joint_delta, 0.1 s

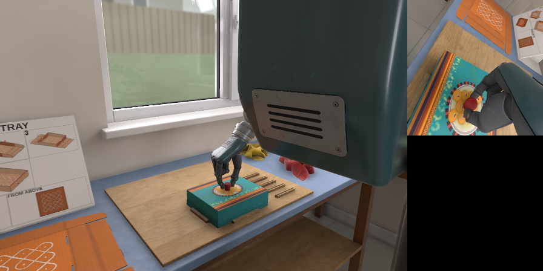R joints 46 63 -70 110 92 -49 -45, 417 -139 80, -2 2 -100, 17 98 1, 8, tips 15 30 124, 16 61 125, 7 45 63, -10 43 56, -22 41 51. Torso joints 703. Base. Camera -124 330 422, 78 -56 -26, -58 -81 -1

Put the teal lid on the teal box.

R497501501501501506497492t500506498i500495499m500500500r500500500l501499501
